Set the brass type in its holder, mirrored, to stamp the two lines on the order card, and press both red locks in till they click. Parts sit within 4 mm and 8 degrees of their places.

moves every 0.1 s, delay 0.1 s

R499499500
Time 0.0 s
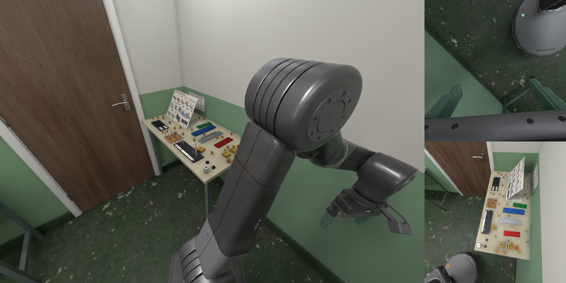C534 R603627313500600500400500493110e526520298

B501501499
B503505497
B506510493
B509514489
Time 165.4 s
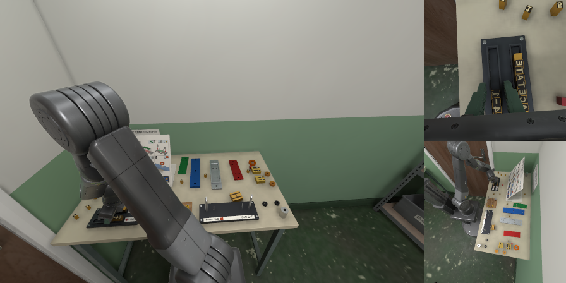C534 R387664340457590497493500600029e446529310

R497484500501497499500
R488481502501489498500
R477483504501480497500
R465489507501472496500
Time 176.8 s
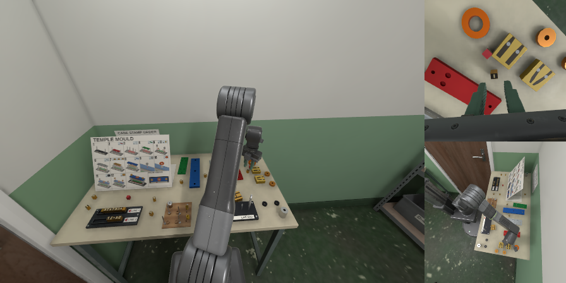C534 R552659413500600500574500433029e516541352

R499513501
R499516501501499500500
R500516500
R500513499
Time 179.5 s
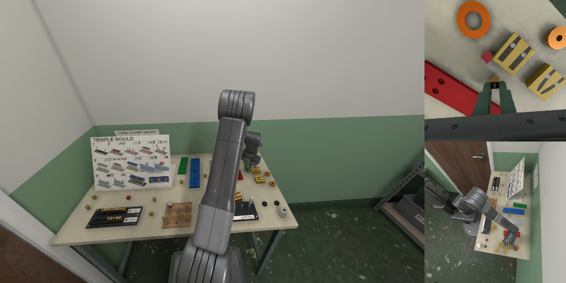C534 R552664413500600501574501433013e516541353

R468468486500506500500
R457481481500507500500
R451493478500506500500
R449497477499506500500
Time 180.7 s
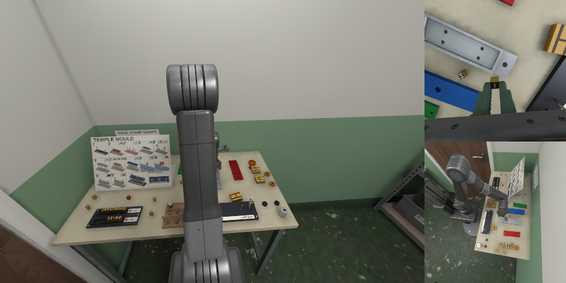C534 R492653388500600501553500415013e486523327

R450500477500506500500
R449499478499506500500
R449499478499507501500
R450499478500507501500
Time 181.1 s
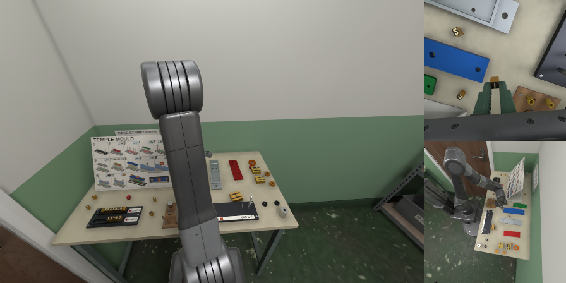C534 R471653378501600500545500411013e477522321

R450499478500506501500
R449500478500506501500
R449500478500506501500
R449499478499506501500
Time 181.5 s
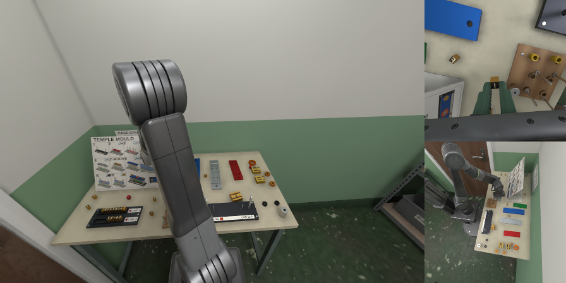C534 R449653369500600501536500407013e469522315

R449499478499506501500
R449500478500506500500
R449500478500506500500
R450500478499507501500
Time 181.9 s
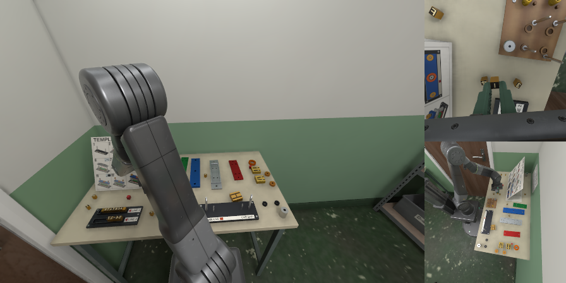C534 R427653359501600501527500404013e460523311

R450499479499507501500
R449499479500506501500
R449499479500506501500
R450499478500506501500
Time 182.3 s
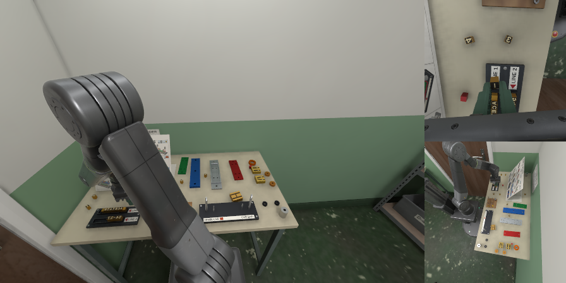C534 R405653349500600500517500402013e450527307

R453502479500506500500
R457505481499506500500
R467509486499504501500
R481512492500503501500
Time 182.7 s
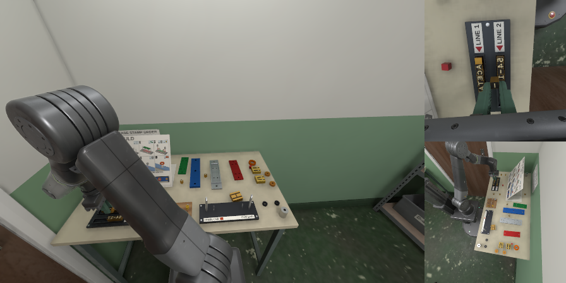C534 R385655341501600500508500400013e439532304

R492510496
R498505499
hold
hold
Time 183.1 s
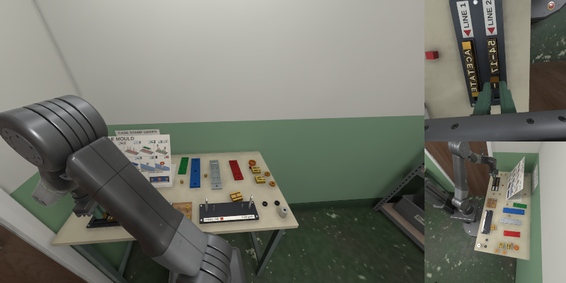C534 R381658340500600500507500400013e436534304

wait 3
R502499500
R503500500
hold
R501499500
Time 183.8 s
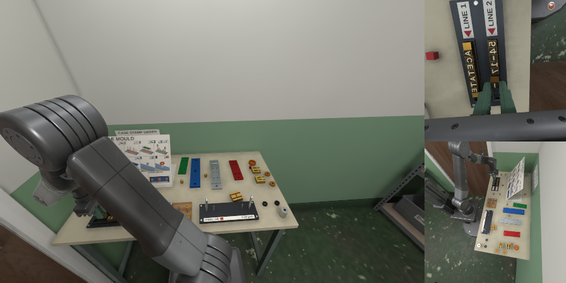C534 R382659340500600500507500400013e436534304

hold
R500500500
R500505499
R499510498
R499510498
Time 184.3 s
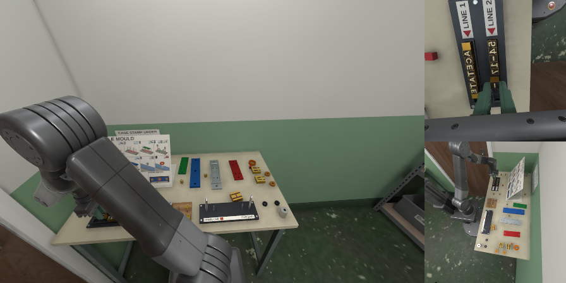C534 R381661339500600500507500400013e435535305

R500508499
R501507500
R501507500
R502506500
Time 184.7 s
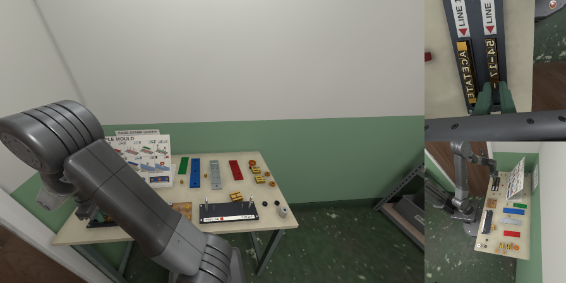C534 R381665339500600500507500400013e433537305

R503505500
hold
R501500500
hold
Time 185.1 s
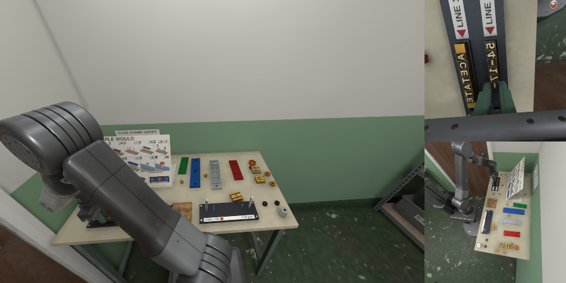C534 R381666339500600500507500400013e432537306

hold
R500499500500499500516
hold
hold
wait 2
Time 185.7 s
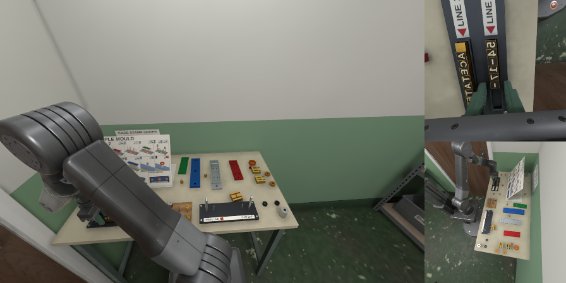C534 R381666339500600500508500400029e432537306

hold
R501496500
R501488500500501500500
R499483501500507500500
R496484503500516500500
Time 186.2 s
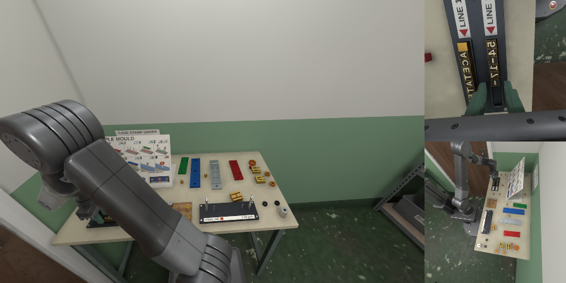C534 R381662340500600500503500400029e434536305

R490487507500526500500
R484488511500535500500
R481491513500540500500
R478494515500543500500
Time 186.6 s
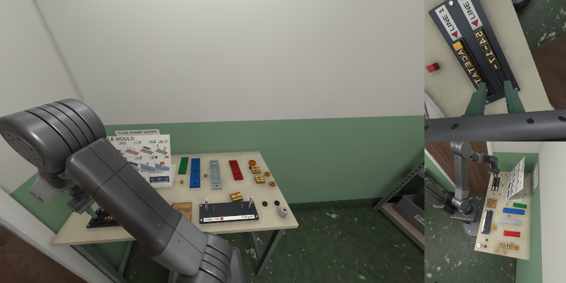C534 R374657344500600500456500410029e433537307

R477497516500544500500
R477498516501544500500
R477500515501544500500
R477501515500544500500
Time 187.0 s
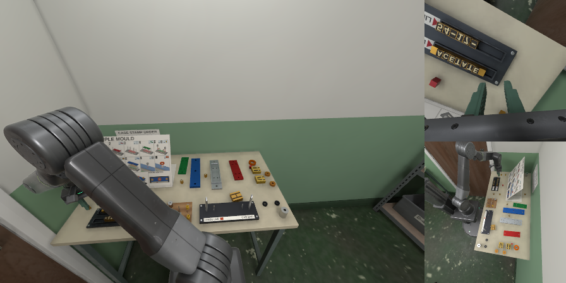C534 R364656351501600500410501456029e427543310

R477502515500543501500
R478504515500541501500
R482505512500536500500
R487505509500528500500
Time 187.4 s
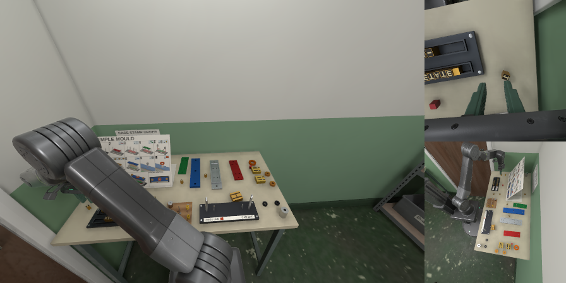C534 R355658357501600499401501515029e420551314

R492503505501518501500
R497501502501508501500
hold
R501499500500500500500
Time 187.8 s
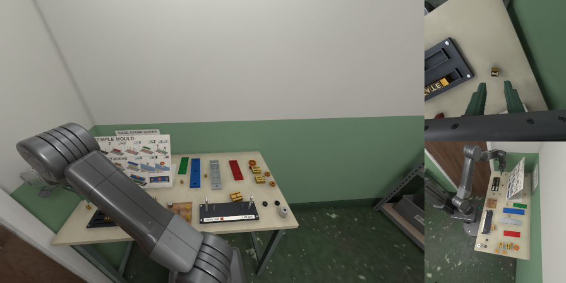C534 R352659358500600500405500531029e419553315

hold
hold
R500506497
R500513495
R500517495
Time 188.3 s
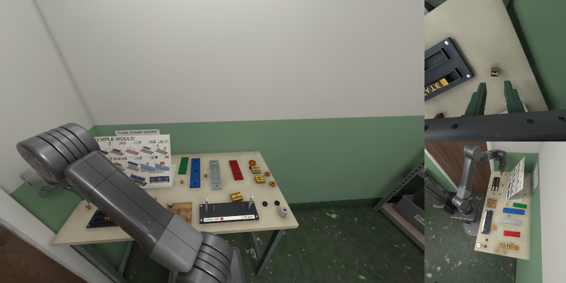C534 R352661358501600500405501531029e417554315

R500517497500500501500
R500514498
R500509499
R501504499
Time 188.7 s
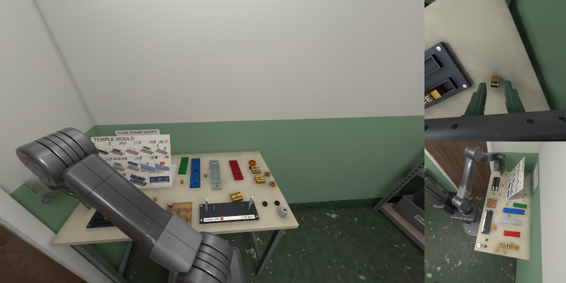C534 R352668357500600500405500531029e416556315

hold
hold
hold
R501499500500500500472
hold
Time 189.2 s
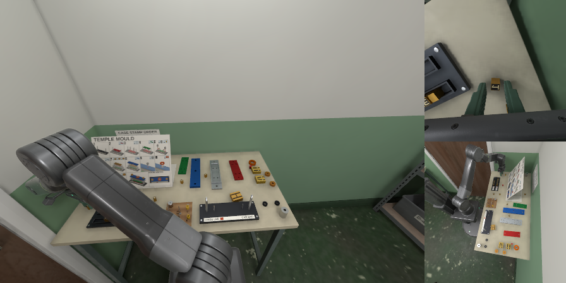C534 R352669357500600500405500531029e415557315

hold
hold
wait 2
R500498499
R501492499
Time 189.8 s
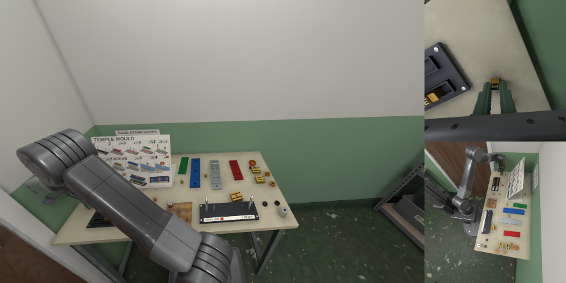C534 R352669357500600500405500531013e415557315

R501485499500498500500
R502482499500490500500
R504483498500481500500
R507480496500472500500
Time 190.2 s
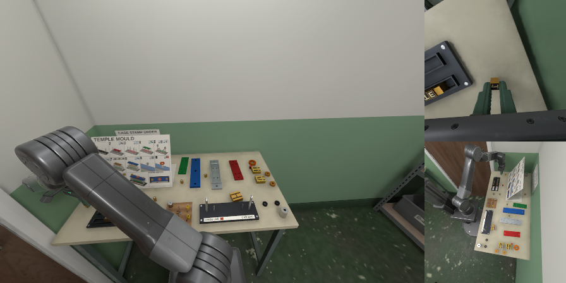C534 R352663356500600500402500521013e418553314

R511478493500465500500
R516480489500461500500
R521485487500460500500
R524490485500459500500
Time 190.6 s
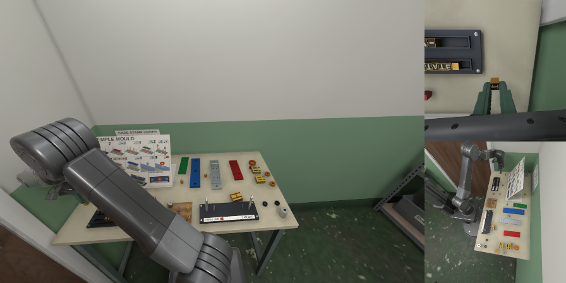C534 R357655353500600500405500469013e425545311

R524494484500459500500
R524497484500459500500
R525499484500459499500
R525502484500460499500
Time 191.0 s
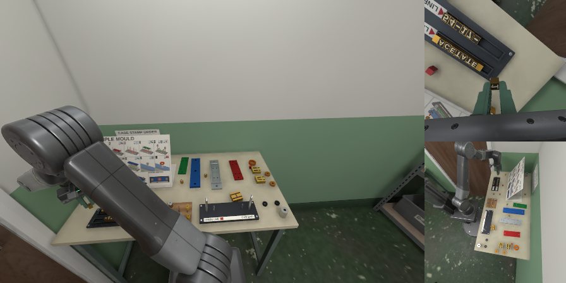C534 R367653346500600500441500420013e432538307

R524503485500461500500
R521505487500465500500
R517508490500471500500
R510509494500480500500
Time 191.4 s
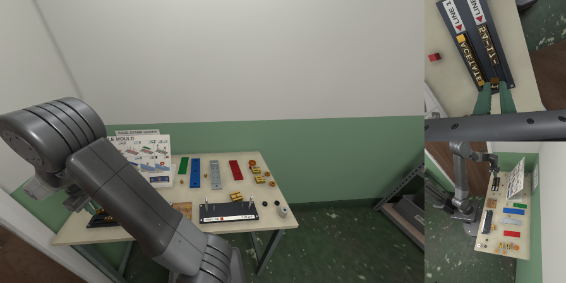C534 R377655340500600500491500400013e436534304

R505509497500489500500
hold
R501501499500499500500
hold
